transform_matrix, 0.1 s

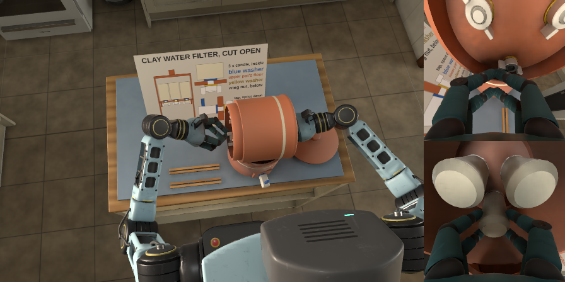R 415 -77 1030, -2 97 -24, 100 0 -10, 35, tips 18 -26 130, 19 25 131, -19 24 130, -19 -24 130. L 438 62 1007, -4 -85 -52, -99 -1 10, 0, tips 19 6 128, 19 -4 127, -19 -6 128, -19 4 128. Base. Camera 110 136 1941, 32 -4 -95, -13 -99 0
right matrix: 0.097 0.995 -0.023 0.415 0.245 -0.002 0.969 -0.077 0.965 -0.100 -0.244 1.030; gripper: 0.035; thumb: 0.018 -0.026 0.130; index: 0.019 0.025 0.131; middle: -0.019 0.024 0.130; ring: -0.019 -0.024 0.130
left matrix: 0.090 -0.995 -0.045 0.438 -0.526 -0.009 -0.851 0.062 0.846 0.100 -0.524 1.007; gripper: 0.000; thumb: 0.019 0.006 0.128; index: 0.019 -0.004 0.127; middle: -0.019 -0.006 0.128; ring: -0.019 0.004 0.128
base: 0.000 0.000 0.000

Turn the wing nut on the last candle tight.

right matrix: 0.097 0.995 -0.023 0.415 0.245 -0.001 0.970 -0.077 0.965 -0.100 -0.244 1.030; gripper: 0.020; thumb: 0.017 -0.002 0.122; index: 0.024 -0.011 0.113; middle: -0.014 -0.010 0.114; ring: -0.014 0.010 0.114
left matrix: 0.091 -0.995 -0.044 0.441 -0.525 -0.010 -0.851 0.061 0.846 0.101 -0.523 1.014; thumb: 0.019 -0.001 0.125; index: 0.019 0.007 0.121; middle: -0.019 0.006 0.121; ring: -0.019 -0.008 0.121
